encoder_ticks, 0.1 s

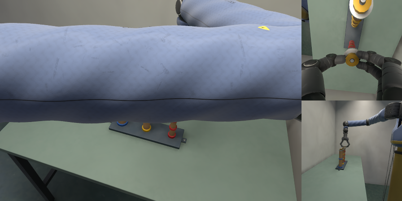R joints 87 137 -100 112 -78 -3 119, 43 -857 254, 0 0 -100, 57 -82 0, 24, tips 0 -25 158, 15 20 159, -15 22 160. Torso joints 826. Base. Camera -330 -358 859, 51 -49 -71, -68 -74 2
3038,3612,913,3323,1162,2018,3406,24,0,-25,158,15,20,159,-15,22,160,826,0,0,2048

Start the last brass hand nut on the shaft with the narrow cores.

3069,3616,907,3319,1139,2002,3688,9,0,-18,156,15,15,157,-15,15,158,829,0,0,2048
